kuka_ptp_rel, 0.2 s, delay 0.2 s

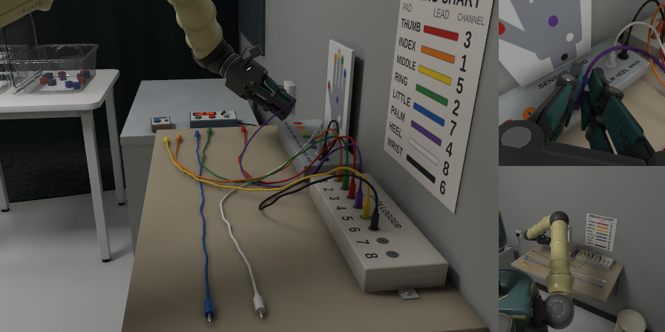R joints 117 -2 39 77 -96 -88 -30, 924 -58 916, 42 -76 -50, -91 -30 -30, 10. Torso joints 525. Base. Camera 242 -920 1219, 52 76 -38, 83 -56 0

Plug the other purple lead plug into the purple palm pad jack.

PTP_REL {A1 0.42, A2 -1.03, A3 -4.24, A4 1.66, A5 -4.01, A6 -0.60, A7 -1.51}
GRIP(0.0)
